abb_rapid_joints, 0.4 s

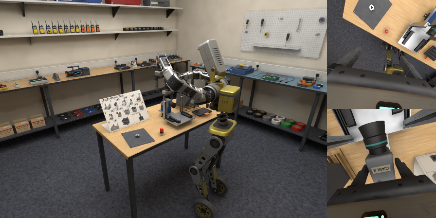R joints 96 13 -104 68 -79 81 -112, 530 -57 162, 0 0 -100, 27 96 0, 74. L joints 154 57 -121 101 -54 109 -139, 350 300 437, 0 0 -100, 0 -100 0, 110. Torso joints 432. Base. Camera -478 1480 874, 52 -76 -39, -82 -57 -1
T_ROB_R: MoveAbsJ [96.5,13.4,-104.2,68.2,-79.3,80.7,-111.5], vmax, fine, tool0;
T_ROB_R: g_MoveTo 73.9;
T_ROB_L: MoveAbsJ [154.0,57.1,-120.5,100.7,-53.7,109.2,-139.3], vmax, fine, tool0;
T_ROB_L: g_MoveTo 110.0;
Set_torso [431.7];
Set_base [0.0,0.0,0.0];

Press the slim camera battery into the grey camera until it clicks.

T_ROB_R: MoveAbsJ [104.6,23.6,-104.4,80.3,-75.3,84.1,-95.3], vmax, fine, tool0;
T_ROB_L: MoveAbsJ [154.0,56.9,-120.5,100.6,-53.6,109.2,-139.2], vmax, fine, tool0;
Set_base [-0.2,0.0,0.0];
